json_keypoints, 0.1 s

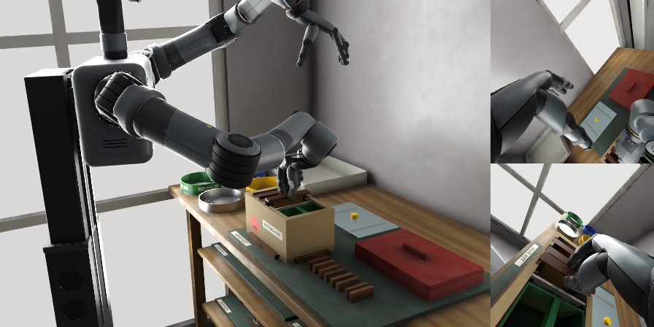R 480 -15 160, -7 13 -99, -31 94 15, 15, tips 16 30 123, 25 61 125, 6 61 124, -14 42 57. L 580 -10 519, 0 0 -100, -100 0 0, 96, tips 17 13 122, 29 -106 123, 6 -107 125, -18 -107 121. Base. Camera 218 -1350 659, 11 95 -29, 99 -12 -4
{"right": {"points": [489.4, -30.9, 278.7, 485.9, -31.1, 157.5, 475.1, 1.6, 162.7], "thumb": [16.5, 30.0, 123.2], "index": [24.8, 61.0, 125.1], "middle": [5.6, 61.5, 124.3], "ring": [-13.5, 42.3, 56.5]}, "left": {"points": [580.5, -9.7, 639.3, 522.4, -9.7, 519.4, 638.4, -9.7, 519.3], "thumb": [16.8, 12.6, 122.0], "index": [29.1, -106.0, 123.5], "middle": [5.6, -106.9, 124.6], "ring": [-18.0, -107.0, 121.0]}, "base": [0.0, 0.0, 0.000]}

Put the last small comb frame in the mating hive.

{"right": {"points": [488.8, -30.6, 266.9, 483.4, -24.0, 146.8, 477.1, -5.2, 149.8], "thumb": [18.6, 48.6, 117.5], "index": [23.7, 50.8, 121.8], "middle": [5.6, 53.6, 121.2], "ring": [-13.4, 42.4, 56.4]}, "left": {"points": [580.4, -9.5, 639.3, 522.4, -9.5, 519.3, 638.4, -9.5, 519.3]}, "base": [-0.1, 0.0, 0.000]}
